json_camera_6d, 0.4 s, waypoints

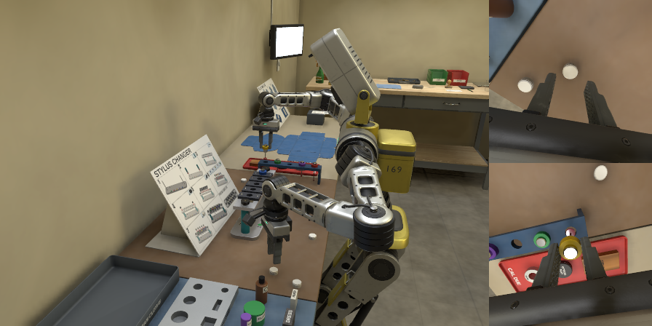R 94 -77 1793, -1 94 35, -96 -10 25, 29. L 84 262 1147, 0 94 35, -25 -34 91, 40. Base. Camera 707, 0 -94 -35
{"right": {"position": [0.094, -0.077, 1.793], "rotation": [-0.272, 0.333, -0.903, -0.962, -0.100, 0.253], "gripper": 0.029}, "left": {"position": [0.084, 0.262, 1.147], "rotation": [-0.968, 0.085, -0.236, -0.251, -0.337, 0.907], "gripper": 0.040}, "base": [0.000, 0.000, 0.000]}

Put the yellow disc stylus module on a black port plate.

{"right": {"position": [0.075, -0.082, 1.647], "rotation": [-0.279, 0.333, -0.901, -0.960, -0.094, 0.263], "gripper": 0.000}, "left": {"position": [0.084, 0.262, 1.147], "rotation": [-0.968, 0.085, -0.236, -0.251, -0.338, 0.907], "gripper": 0.040}, "base": [0.000, 0.000, 0.000]}
